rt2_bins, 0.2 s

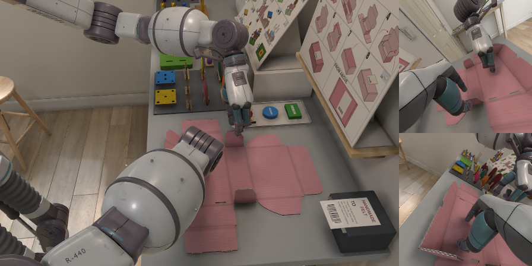R 580 -39 32, 1 0 -100, 21 98 0, 36, tips 21 20 153, 21 97 155, 9 55 93. L 695 103 91, 0 -5 -100, -21 98 -5, 15, tips 21 -33 153, 23 -84 155, 9 -55 93. Base. Camera 554 -675 775, 3 74 -67, 100 -7 -2

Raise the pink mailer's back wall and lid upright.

0 122 128 127 128 128 128 178 128 128 128 128 128 128 128 128 128 128 130 126 135 127 97 247 128 124 127 129 132 127 128 128 127 128 128 128
